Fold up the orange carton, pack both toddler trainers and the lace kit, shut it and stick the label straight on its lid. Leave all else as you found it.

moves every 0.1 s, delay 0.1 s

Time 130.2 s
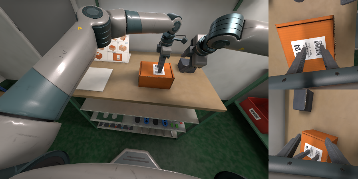C549 R574575368507580559490560420080e644531292 L543597381500600505488505401047e465524342 E506549

hold
R498499500500500499500
hold
R499500499
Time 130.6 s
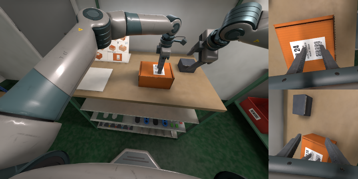C549 R579573369507582557490557419080e647531289 L543597381501600504488504401047e465525343 E506549

hold
hold
hold
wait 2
R505498497498500500504 L497484499500498500500
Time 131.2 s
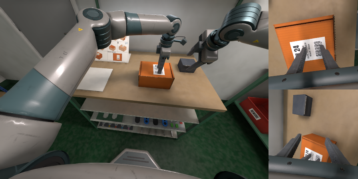C549 R579573368507582557490557419080e647531289 L543597381501600504488504401047e465525343 E506549

R511496494496500500508 L493465499499496500508e501481494
R517494492495500501500e506497488 L483450497499494500500
R519493491494500501504 L471449494499494500515
R519493491494500501500 L458459491499494500500
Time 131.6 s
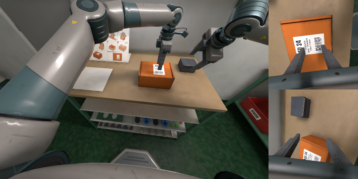C549 R583572367506584553490554416092e648531286 L540587380500600503492503400068e463519341 E506549

R518495492494500500504 L449468492499494500515
R518495493494500500500 L444475492498494500500
R519495493494500500504 L442478491498494500515e447484497
R519494492494500501500 L443478490498494500500
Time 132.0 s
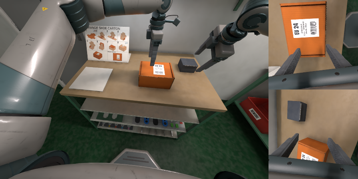C549 R590570364506588547490547413100e650530282 L524576378500600502499502400098e448511340 E506549

R518494492495501501500 L446479489498495500500
R513496494 L461485492
R506497497498500500500
R501499499 L493497498499499501500
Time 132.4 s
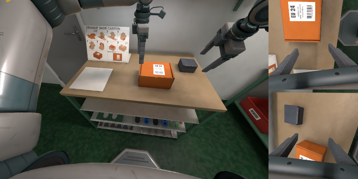C549 R596569362505591542489542410100e653530279 L508570375501600501505501400100e431506339 E506549

L499499499
hold
hold
hold
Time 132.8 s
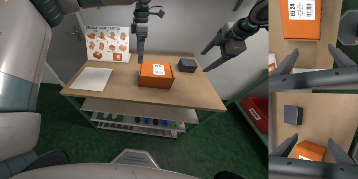C549 R596569362505591541489542410100e652530278 L507570375500600500505500400100e430506338 E506549

hold
R498498499 L498499499
L498499499
hold
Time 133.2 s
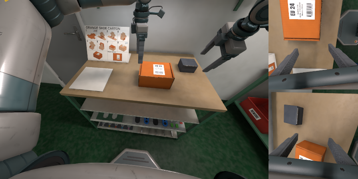C549 R596569362505591541489542410100e652530279 L507570375500600500505500400100e430506338 E506549

hold
hold
R499498499
hold
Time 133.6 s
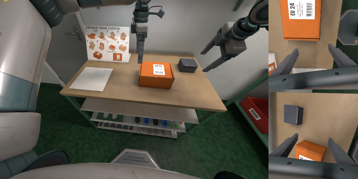C549 R596569362505591542489542410100e652530279 L507570375500600500505500400100e430506338 E506549

done
